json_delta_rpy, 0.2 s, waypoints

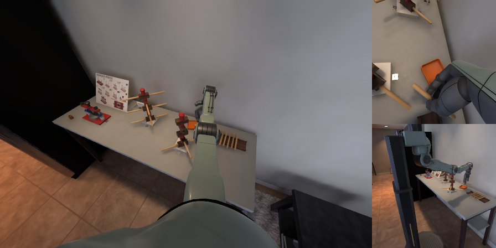R 765 184 126, -34 -32 -89, 58 67 -46, 7, tips 20 39 149, 31 65 150, 9 65 150, -14 51 68. Base. Head 23 46. Camera 105 32 798, 64 27 -72, 39 -92 0

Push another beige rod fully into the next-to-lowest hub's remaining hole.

{"arm": {"position": {"x": -2.9, "y": 35.4, "z": 15.3}, "rotation": {"roll": -4.7, "pitch": -0.9, "yaw": -12.5}, "grip": 0.00, "thumb": {"thumb_x": 1.0, "thumb_y": 12.9, "thumb_z": -4.0}, "index": {"index_x": -1.3, "index_y": -6.0, "index_z": -2.1}, "middle": {"middle_x": -0.7, "middle_y": -6.4, "middle_z": -2.9}, "ring": {"ring_x": 0.0, "ring_y": 1.5, "ring_z": -0.5}}, "base": {"forward": 0.0, "left": -0.3, "turn_left": 0.0}}
